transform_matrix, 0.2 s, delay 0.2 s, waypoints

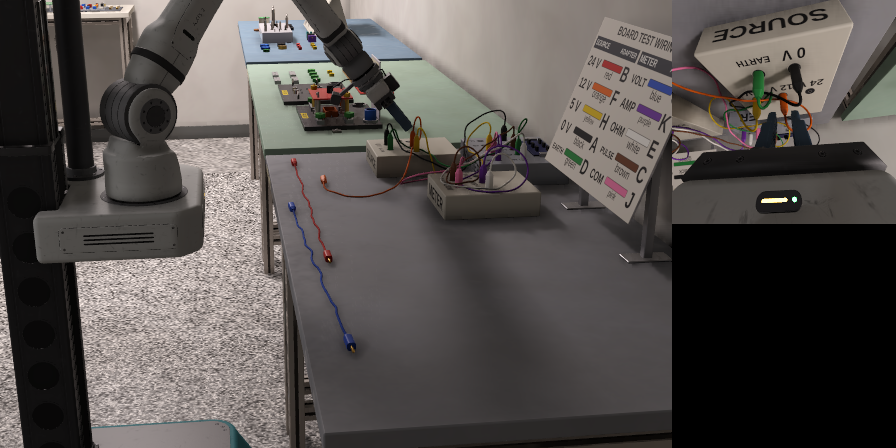R 624 301 104, 63 -2 -78, 7 100 3, 20. Base. Camera 218 -1826 590, 11 94 -32, 99 -12 -1
matrix: -0.773 0.074 0.631 0.624 0.075 0.997 -0.025 0.301 -0.630 0.028 -0.776 0.104; gripper: 0.020
base: 0.000 0.000 0.000

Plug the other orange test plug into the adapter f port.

matrix: -0.830 0.258 0.495 0.612 0.310 0.950 0.025 0.299 -0.464 0.174 -0.868 0.151
base: 0.000 0.000 -0.001
